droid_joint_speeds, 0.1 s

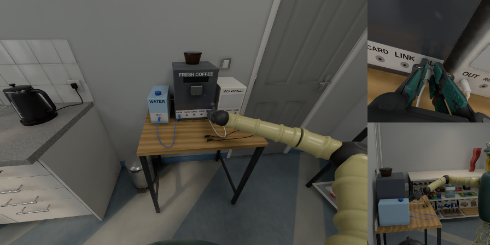R joints 84 50 92 110 24 58 75, 914 -185 73, 91 7 -42, 7 -100 -1, 15. Torso joints 521. Camera 138 0 536, 82 0 -57, 1 -100 0

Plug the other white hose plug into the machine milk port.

[0.00, 0.00, 0.00, 0.00, 0.00, 0.00, 0.00, 0.73, 0.000]
